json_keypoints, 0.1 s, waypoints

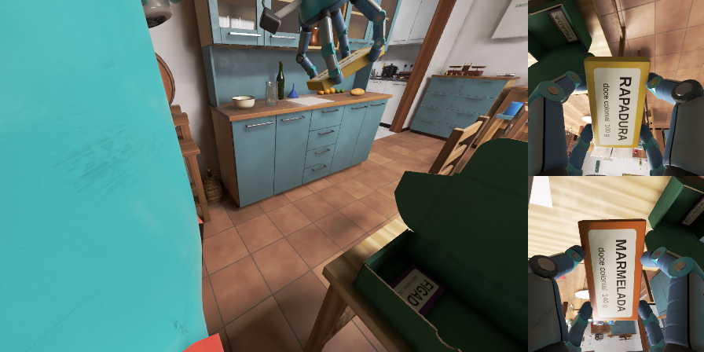R 411 -307 1147, 43 21 -88, 40 83 39, 81, tips 0 -50 123, 42 0 122, 0 44 123, -47 0 123. L 410 311 1148, 43 -20 -88, -42 82 -39, 75, tips 0 45 123, 43 0 123, 0 -43 123, -45 0 123. Base. Head 60 33. Camera 122 77 1152, 43 73 -54, 86 -51 0
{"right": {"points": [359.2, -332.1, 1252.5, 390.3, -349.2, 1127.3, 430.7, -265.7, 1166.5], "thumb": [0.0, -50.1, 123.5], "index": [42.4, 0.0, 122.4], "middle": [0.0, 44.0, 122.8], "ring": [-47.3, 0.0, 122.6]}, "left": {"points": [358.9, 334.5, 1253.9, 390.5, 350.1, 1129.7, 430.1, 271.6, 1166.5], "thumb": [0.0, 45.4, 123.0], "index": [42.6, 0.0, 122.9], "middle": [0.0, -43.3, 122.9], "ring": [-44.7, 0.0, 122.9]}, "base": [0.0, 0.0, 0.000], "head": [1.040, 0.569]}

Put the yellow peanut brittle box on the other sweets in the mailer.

{"right": {"points": [359.0, -331.5, 1216.7, 393.0, -343.4, 1094.4, 428.0, -272.0, 1127.5], "thumb": [-1.0, -37.1, 122.8], "index": [21.4, 10.0, 117.4], "middle": [-10.0, 14.1, 114.9], "ring": [-14.4, 8.0, 114.6]}, "left": {"points": [357.1, 335.4, 1218.3, 391.9, 345.3, 1096.9, 425.6, 278.5, 1128.3], "thumb": [0.0, 25.3, 119.2], "index": [11.6, 4.0, 113.9], "middle": [0.0, -15.3, 115.9], "ring": [-13.7, 4.0, 114.9]}, "base": [0.1, 0.0, 0.000], "head": [1.033, 0.569]}
